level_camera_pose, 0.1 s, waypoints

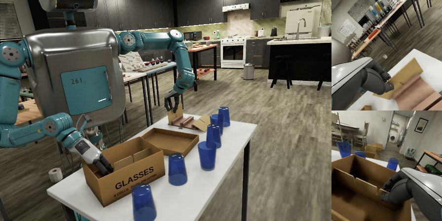R -234 425 650, 35 90 26, 60 0 -80, 6, tips 15 36 125, 21 58 125, 4 57 125. L 5 420 1180, 0 100 1, 83 1 -56, 0, tips 15 -36 125, 22 -52 126, 4 -52 126. Base. Camera 498, -3 33 94, 100 8 0
R442606413535590526560500420006t500500500i500500500m500500500 L501605545500600501583501444000t500500500i500500500m500500500 B500500500

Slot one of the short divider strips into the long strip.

R442606413535590526560500420007t500499500i500500499 L501605545500600501584500445000t501487495i499508496m501504497
